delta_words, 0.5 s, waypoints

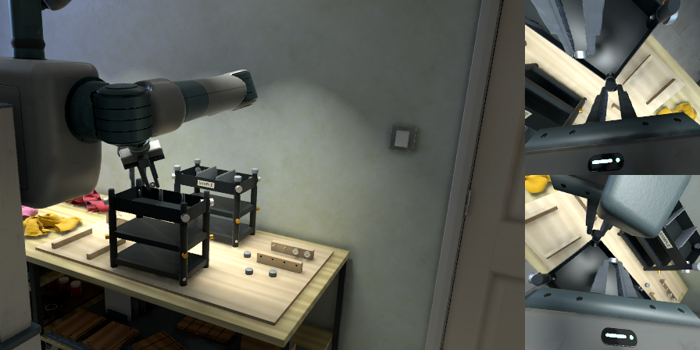R -351 448 1482, 10 85 52, 93 -27 27, 19. L -421 484 1560, 0 100 0, -92 0 -39, 23. Base. Camera 1511, 1 26 97, 100 -5 0

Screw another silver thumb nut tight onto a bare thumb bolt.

R left 43 down 36 away 8 tipaway 2 ccw 7 tipleft 1 close 19 L left 1 tipaway 0 close 23 B500500500
